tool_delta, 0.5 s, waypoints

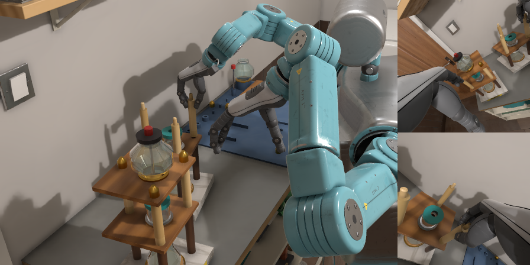R -51 595 1205, -4 100 -1, -86 -3 51, 12, tips 15 34 124, 24 61 125, 6 61 125. L 69 477 776, 0 100 0, 99 0 -16, 96, tips 15 12 123, 21 -106 124, 4 -106 125. Base. Camera 878, -3 50 87, 100 6 0

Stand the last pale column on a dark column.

R500500506500500500489t501512497i499493498m500495498
